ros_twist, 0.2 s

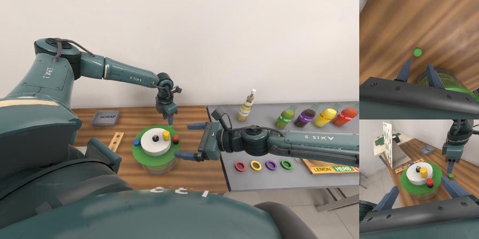R 328 182 1040, -19 87 -46, 98 22 1, 110. L 448 357 932, 1 0 -100, -34 -94 0, 40. Base. Head 34 46. Camera 96 45 1414, 58 39 -72, 56 -83 0

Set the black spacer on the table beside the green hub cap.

right_twist: {linear: {x: 0.000, y: 0.000, z: 0.000}, angular: {x: 0.00, y: 0.00, z: 0.00}}
right_gripper: {position: 0.110}
left_twist: {linear: {x: -0.116, y: -0.055, z: 0.196}, angular: {x: -0.02, y: -0.01, z: -0.09}}
left_gripper: {position: 0.040}
cmd_vel: {linear: {x: 0.000, y: 0.000}, angular: {z: 0.00}}
head: {pan: 0.00, tilt: 0.00}
